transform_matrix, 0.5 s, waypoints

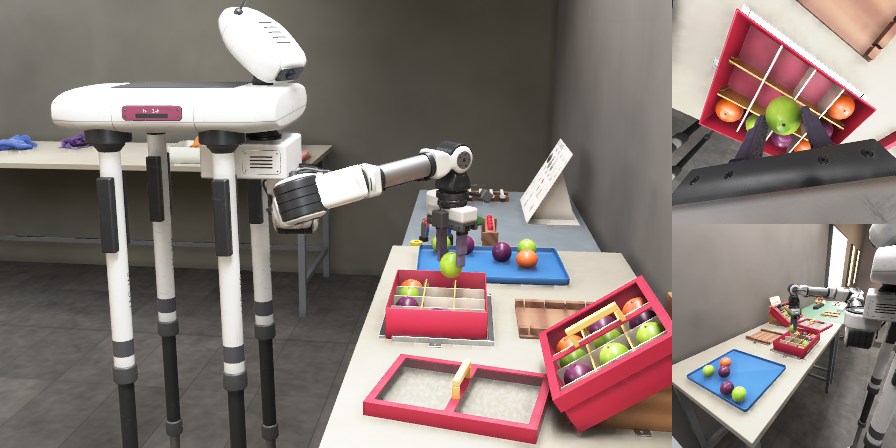R 610 -133 984, 0 1 -100, 69 -73 0, 47. Base. Camera 595 -1858 1481, -13 96 -24, 99 14 -1
matrix: 0.728 0.686 0.004 0.610 0.686 -0.728 0.006 -0.133 0.007 -0.002 -1.000 0.984; gripper: 0.047
base: 0.000 0.000 0.000

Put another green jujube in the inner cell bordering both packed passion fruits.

matrix: 0.728 0.685 0.001 0.584 0.685 -0.728 0.005 -0.183 0.004 -0.003 -1.000 0.941; gripper: 0.045
